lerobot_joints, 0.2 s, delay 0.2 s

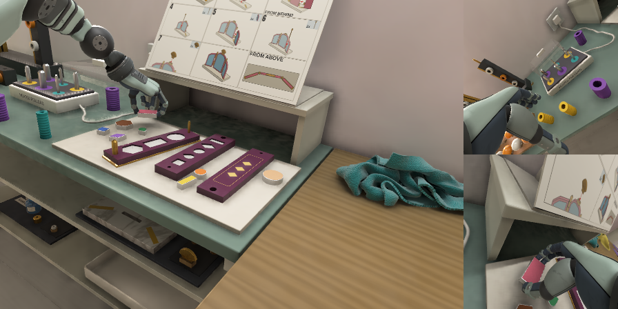R joints 122 6 39 65 69 -9 33, 652 -219 809, 22 10 -97, 42 -91 0, 43, tips 13 11 104, 20 67 105, 5 67 105, -8 34 50. L joints 170 -16 -27 116 -32 -20 3, 485 243 931, 0 0 -100, -100 0 0, 81, tips 13 10 103, 18 -89 104, 3 -89 105, -11 -90 102. Torso joints 512. Base. Camera -48 -674 1096, 86 27 -43, 34 -94 9
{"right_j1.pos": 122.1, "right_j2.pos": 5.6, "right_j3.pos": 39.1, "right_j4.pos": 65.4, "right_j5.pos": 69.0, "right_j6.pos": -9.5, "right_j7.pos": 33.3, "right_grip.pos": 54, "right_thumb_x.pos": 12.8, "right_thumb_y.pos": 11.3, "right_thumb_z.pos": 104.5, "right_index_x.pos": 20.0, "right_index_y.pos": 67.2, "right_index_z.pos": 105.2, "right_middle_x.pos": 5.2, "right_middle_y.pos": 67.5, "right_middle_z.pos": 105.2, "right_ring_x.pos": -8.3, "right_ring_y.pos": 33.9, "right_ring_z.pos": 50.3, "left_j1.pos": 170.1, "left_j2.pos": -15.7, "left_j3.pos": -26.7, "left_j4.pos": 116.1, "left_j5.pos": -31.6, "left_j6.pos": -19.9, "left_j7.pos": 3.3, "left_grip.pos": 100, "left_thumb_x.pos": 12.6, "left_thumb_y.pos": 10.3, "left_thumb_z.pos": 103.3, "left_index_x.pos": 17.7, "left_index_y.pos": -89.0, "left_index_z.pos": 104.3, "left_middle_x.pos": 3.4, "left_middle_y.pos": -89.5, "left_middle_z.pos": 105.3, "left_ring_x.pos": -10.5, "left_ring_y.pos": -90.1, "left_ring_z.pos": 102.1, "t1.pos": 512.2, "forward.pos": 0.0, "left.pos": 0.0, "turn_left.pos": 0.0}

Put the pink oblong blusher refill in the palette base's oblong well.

{"right_j1.pos": 137.5, "right_j2.pos": 34.6, "right_j3.pos": 39.8, "right_j4.pos": 101.5, "right_j5.pos": 58.5, "right_j6.pos": 7.0, "right_j7.pos": 11.6, "right_grip.pos": 36, "right_thumb_x.pos": 13.8, "right_thumb_y.pos": 24.3, "right_thumb_z.pos": 103.4, "right_index_x.pos": 19.0, "right_index_y.pos": 60.3, "right_index_z.pos": 104.4, "right_middle_x.pos": 5.1, "right_middle_y.pos": 61.3, "right_middle_z.pos": 104.2, "right_ring_x.pos": -8.3, "right_ring_y.pos": 34.9, "right_ring_z.pos": 47.6, "left_j1.pos": 170.1, "left_j2.pos": -15.7, "left_j3.pos": -26.7, "left_j4.pos": 115.9, "left_j5.pos": -31.6, "left_j6.pos": -20.0, "left_j7.pos": 3.3, "left_grip.pos": 100, "left_thumb_x.pos": 12.6, "left_thumb_y.pos": 10.3, "left_thumb_z.pos": 103.3, "left_index_x.pos": 17.7, "left_index_y.pos": -89.0, "left_index_z.pos": 104.3, "left_middle_x.pos": 3.4, "left_middle_y.pos": -89.5, "left_middle_z.pos": 105.3, "left_ring_x.pos": -10.5, "left_ring_y.pos": -90.1, "left_ring_z.pos": 102.1, "t1.pos": 511.6, "forward.pos": 0.1, "left.pos": 0.1, "turn_left.pos": 0.0}
